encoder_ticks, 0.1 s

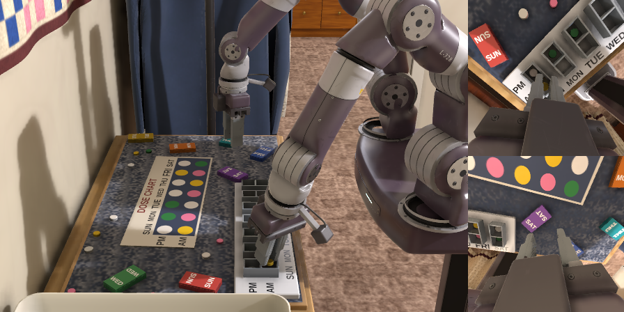R joints 4 14 20 104 0 42 -25, 426 -216 888, 1 0 -100, 35 -94 0, 41. L joints 16 -6 47 110 38 27 -105, 364 211 841, 18 -24 -95, -82 -57 -1, 14. Torso joints 599. Base. Camera 430 1117 1466, 0 -90 -43, -100 0 0
2097,2209,2273,3229,2047,2523,1765,41,2231,1982,2588,3299,2476,2358,857,14,599,0,0,2048

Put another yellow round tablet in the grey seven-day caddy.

2097,2210,2273,3229,2047,2523,1765,41,2231,1983,2589,3298,2477,2357,856,24,599,0,0,2048
